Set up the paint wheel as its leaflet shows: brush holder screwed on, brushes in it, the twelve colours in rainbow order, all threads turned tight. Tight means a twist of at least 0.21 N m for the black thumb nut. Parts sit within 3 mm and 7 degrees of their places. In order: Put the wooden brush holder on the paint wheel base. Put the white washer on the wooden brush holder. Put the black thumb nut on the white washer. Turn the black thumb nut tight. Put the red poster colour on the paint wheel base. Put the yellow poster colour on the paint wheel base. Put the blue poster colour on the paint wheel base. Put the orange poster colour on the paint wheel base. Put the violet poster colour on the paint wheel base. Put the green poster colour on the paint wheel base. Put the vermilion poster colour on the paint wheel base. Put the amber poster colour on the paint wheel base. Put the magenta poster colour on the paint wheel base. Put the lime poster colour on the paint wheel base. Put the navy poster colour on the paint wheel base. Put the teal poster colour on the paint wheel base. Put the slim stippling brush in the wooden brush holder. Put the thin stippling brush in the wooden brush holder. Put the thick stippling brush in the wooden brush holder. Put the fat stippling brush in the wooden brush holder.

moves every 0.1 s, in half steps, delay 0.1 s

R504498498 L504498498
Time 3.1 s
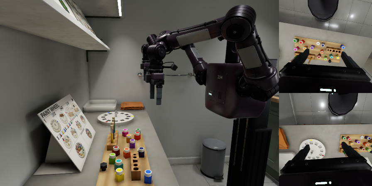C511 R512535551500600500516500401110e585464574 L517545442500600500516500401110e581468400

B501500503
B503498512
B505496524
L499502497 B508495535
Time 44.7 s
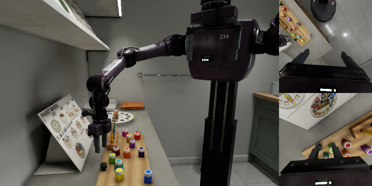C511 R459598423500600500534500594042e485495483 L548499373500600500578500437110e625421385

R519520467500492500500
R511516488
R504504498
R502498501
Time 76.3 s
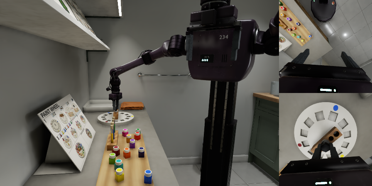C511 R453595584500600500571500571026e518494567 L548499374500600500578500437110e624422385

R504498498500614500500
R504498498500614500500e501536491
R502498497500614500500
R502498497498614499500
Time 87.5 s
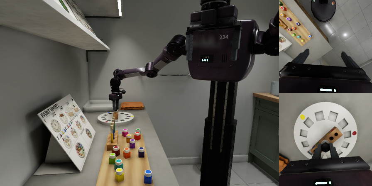C511 R453596584500600500440501420026e522515560 L548498374500600500578500437110e624422385

R502496497497544501500e493510488
R502496497499538502500
R502496497499526502500
R502496497499518502500
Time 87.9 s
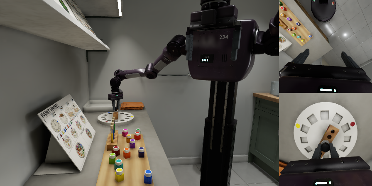C511 R453596584500600500420500440026e522517559 L548498374500600500578500437110e624422385

R502496497499516502500
R501496498499514502500
R501496498499514502500
R501496498499516502500
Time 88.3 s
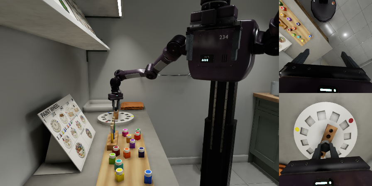C511 R453596584500600500414500449026e522517558 L549499374500600500578500437110e624422385

R502496497499514502500
R502496497499514502500
R502496497499516502500
R502496497499516502500
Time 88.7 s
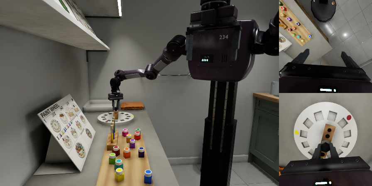C511 R453596584500600501409501459026e522518558 L548498374500600500578500437110e624422385

R502496497499514502500
R503496499499514502500
R503496499499516502500
R502496497499516502500
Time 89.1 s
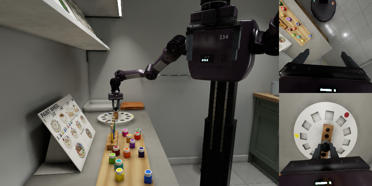C511 R453596584500600501405501470026e522518558 L548499374500600500578500437110e624422385

R502496497499516502500e495492504
R502496497499516502500
R503498499500498500500
hold
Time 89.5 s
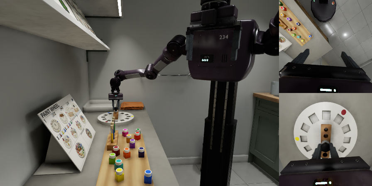C511 R453596584500600501403501476026e522517558 L549498374500600500578500437110e624422385

hold
hold
hold
R503496499500526500500e497510491
R503496499500548500500
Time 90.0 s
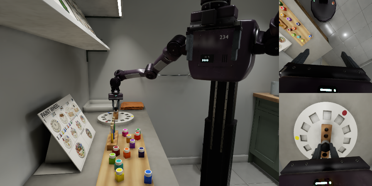C511 R453596584500600501403501477026e522518557 L549499374500600500578500437110e624422385

R504496498500536500500
hold
hold
hold
